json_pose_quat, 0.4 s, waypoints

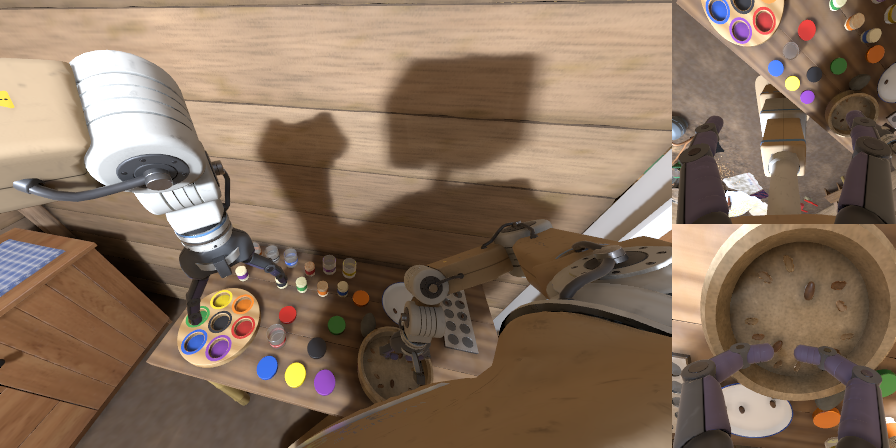R 168 -307 64, 0 0 -100, 58 82 0, 18, tips 0 -18 130, 0 17 130. L 347 -16 390, 0 0 -100, 0 -100 0, 126, tips 0 75 146, 0 -74 147. Base. Head -32 42. Camera 86 -46 746, 63 -39 -67, -53 -85 0
{"right": {"position": [0.168, -0.307, 0.064], "rotation": [0.001, -0.304, -0.953, 0.001], "gripper": 0.018, "thumb": [0.000, -0.018, 0.130], "index": [0.000, 0.017, 0.130]}, "left": {"position": [0.347, -0.016, 0.390], "rotation": [0.001, -1.000, 0.000, 0.001], "gripper": 0.126, "thumb": [0.000, 0.075, 0.146], "index": [0.000, -0.074, 0.147]}, "base": [0.000, 0.000, 0.000], "head": [-0.557, 0.732]}

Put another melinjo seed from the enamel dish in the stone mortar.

{"right": {"position": [0.248, -0.439, 0.058], "rotation": [0.001, -0.104, -0.995, 0.000], "index": [0.000, 0.018, 0.130]}, "left": {"rotation": [0.000, -1.000, 0.000, 0.001]}}
